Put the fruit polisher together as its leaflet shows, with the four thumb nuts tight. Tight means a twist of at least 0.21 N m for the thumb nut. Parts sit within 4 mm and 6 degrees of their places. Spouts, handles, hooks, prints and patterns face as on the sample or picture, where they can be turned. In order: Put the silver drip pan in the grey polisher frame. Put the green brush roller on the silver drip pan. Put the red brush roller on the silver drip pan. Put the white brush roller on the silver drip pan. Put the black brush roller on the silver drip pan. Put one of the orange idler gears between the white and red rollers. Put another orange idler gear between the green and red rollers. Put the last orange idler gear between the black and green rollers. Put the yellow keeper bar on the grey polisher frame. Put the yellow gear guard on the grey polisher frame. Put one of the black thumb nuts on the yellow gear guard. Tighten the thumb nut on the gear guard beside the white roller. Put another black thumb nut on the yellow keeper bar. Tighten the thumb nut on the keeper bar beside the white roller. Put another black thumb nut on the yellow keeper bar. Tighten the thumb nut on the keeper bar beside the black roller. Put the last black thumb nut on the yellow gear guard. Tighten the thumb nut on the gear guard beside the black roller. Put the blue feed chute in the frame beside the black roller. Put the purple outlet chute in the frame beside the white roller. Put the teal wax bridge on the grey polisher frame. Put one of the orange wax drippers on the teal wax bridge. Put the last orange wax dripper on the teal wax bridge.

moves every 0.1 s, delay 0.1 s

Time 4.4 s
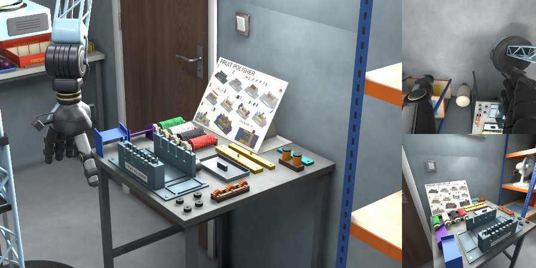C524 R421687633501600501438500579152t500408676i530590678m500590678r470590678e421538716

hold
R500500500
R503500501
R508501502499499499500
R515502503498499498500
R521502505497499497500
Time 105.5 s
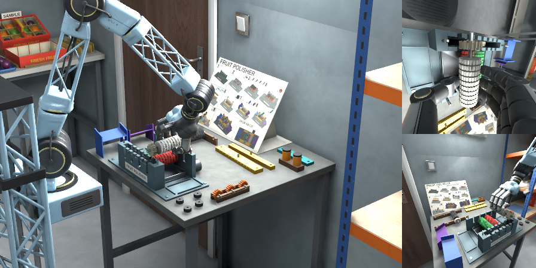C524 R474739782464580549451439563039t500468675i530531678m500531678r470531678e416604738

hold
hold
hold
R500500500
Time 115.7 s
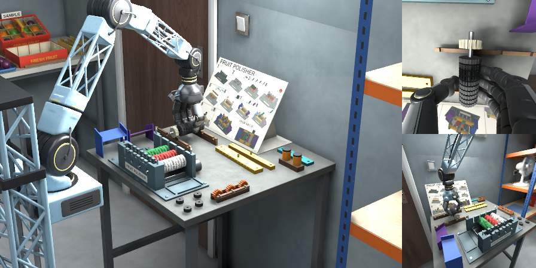C524 R488754865504600495440506580039t500468676i530530678m500530678r470531678e425625793

R460471485489500492500e457481495
R448477479488500491500e460480488
R443481473487500491500e470480479
R445482467486500491500e477482475
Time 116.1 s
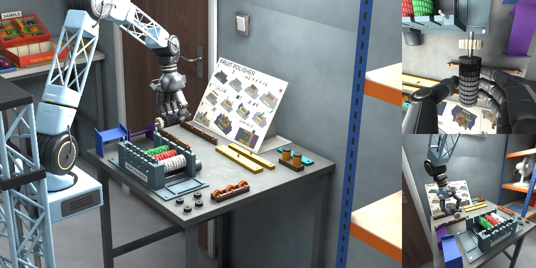C524 R472744858515597481442524578039t500468676i530530678m500530678r470531678e410617789

R452482459486500491500e481483473
R460483452486500491500e483484471
R472484445487500492500e486486470
R480486443487500492500e487488473
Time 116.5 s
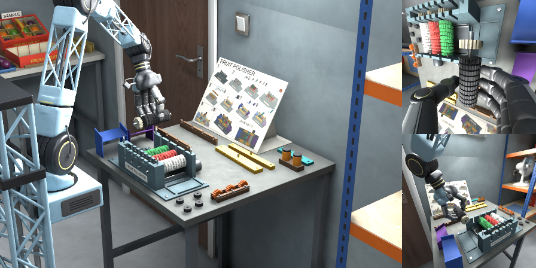C524 R454737840528590465446545572039t500468676i530530678m500530678r470531678e401610778

R487491449488500493500
R490498458489500493500
R493507468490500494500
R495513476491500495500
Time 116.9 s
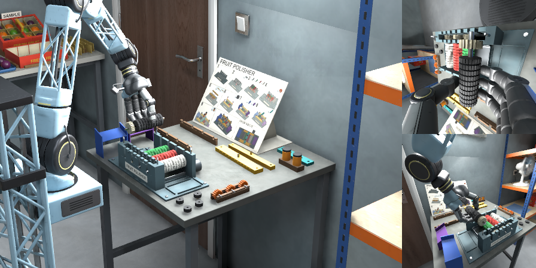C524 R450734820537580453452560564039t500468676i530530678m500530678r470531678e396605768

R497516485493500496500e507506514
R498516493495500497500
R499512497
R499507499498500499500
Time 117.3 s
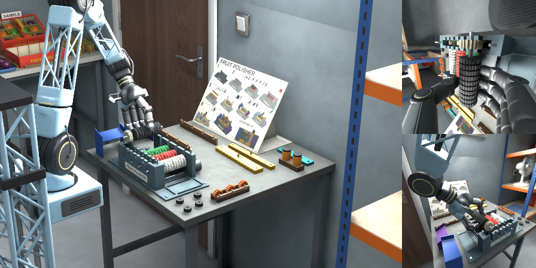C524 R449740815541574446455568558039t500469676i530530678m500531678r470531678e398607773

R500503499
hold
hold
hold
hold
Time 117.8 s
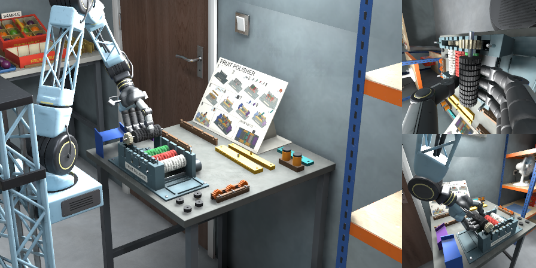C524 R449741815542573445456569558039t500469676i530530678m500531678r470531678e398608775

R500503499501501500500
R501507497
R501515497501501499500
R500522498
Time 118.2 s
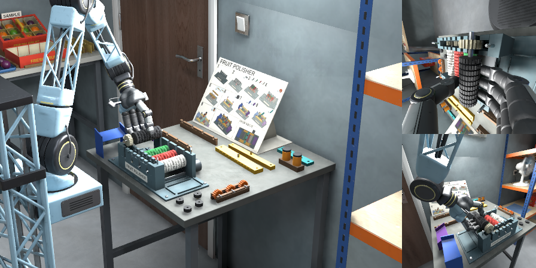C524 R449743814541573446456568559039t500468676i530530678m500531678r470531678e399608776

R500527500
R500526500e512510517
R500521500e511508513
R500515500
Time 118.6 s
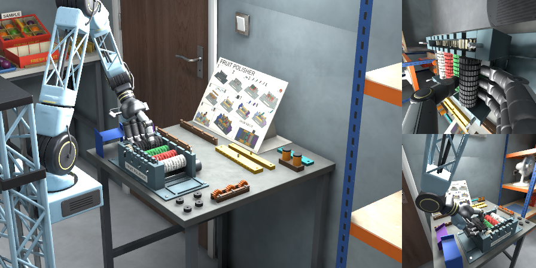C524 R449754814542573446457569559039t500468676i530530678m500530678r470531678e402612782

R500509500
R500506500
hold
hold
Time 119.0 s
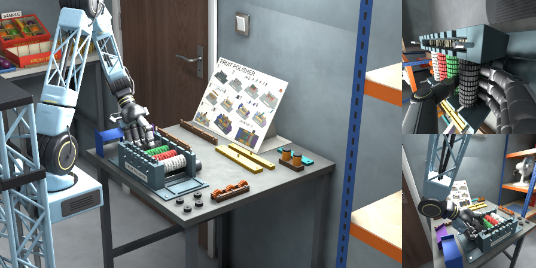C524 R449758814542573446457568559039t500468676i530530678m500530678r470531678e404614786

hold
R500500500t500509498i500494499m500494499r500494499
Rt500499500i500499500m500499500r500499500
Ri500501500m500501500r500501500
hold
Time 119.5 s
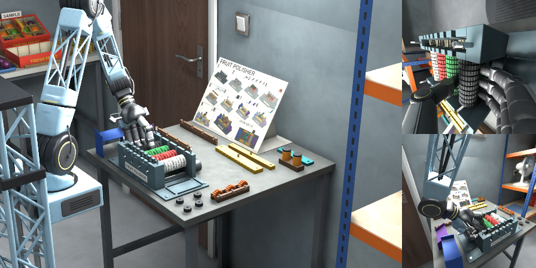C524 R449758814542573446457568559041t500467676i530531678m500531678r470531678e404614786

Rt500500499i500501500m500501500r500501500
Rt500499500i500501500m500501500r500501500
Rt500498500i500503500m500503500r500503500
Rt500498500
